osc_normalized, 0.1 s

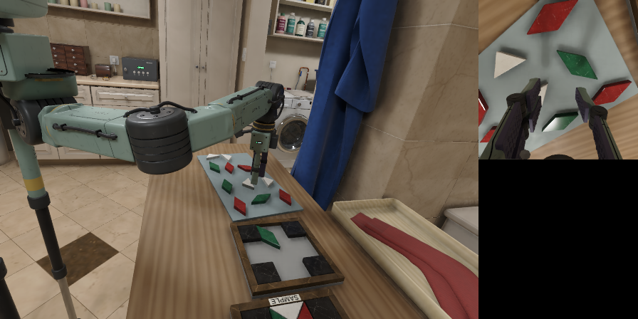R 756 -44 76, 0 -1 -100, -53 -85 1, 47. Base. Camera 468 -664 422, 31 86 -40, 95 -30 10

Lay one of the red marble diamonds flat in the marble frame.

[0.029, 0.143, -0.002, 0.003, -0.005, 0.042, 0.21, 0.000, 0.000, 0.000]
